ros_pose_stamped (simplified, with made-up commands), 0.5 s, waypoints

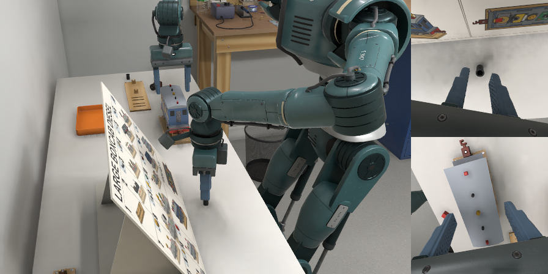R 425 -101 987, -1 1 -100, 100 -4 -1, 71. L 417 261 893, 0 0 -100, -31 -95 0, 30. Base. Camera 610 1044 1485, -21 -84 -49, -97 24 0
right_pose: {position: {x: 0.4252, y: -0.1012, z: 0.9865}, orientation: {x: -0.720, y: -0.694, z: 0.001, w: 0.006}}
right_gripper: {position: 0.0715}
left_pose: {position: {x: 0.4171, y: 0.2611, z: 0.8931}, orientation: {x: 0.987, y: -0.159, z: -0.001, w: 0.000}}
left_gripper: {position: 0.0303}
base: {forward: 0.0000, left: 0.0000, turn_left: 0.000}

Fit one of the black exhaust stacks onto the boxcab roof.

right_pose: {position: {x: 0.4489, y: -0.2132, z: 0.9950}, orientation: {x: -0.864, y: -0.504, z: 0.001, w: 0.005}}
right_gripper: {position: 0.0564}
left_pose: {position: {x: 0.4172, y: 0.2594, z: 0.8654}, orientation: {x: 0.987, y: -0.159, z: 0.000, w: 0.000}}
left_gripper: {position: 0.0003}
base: {forward: 0.0000, left: 0.0001, turn_left: 0.000}
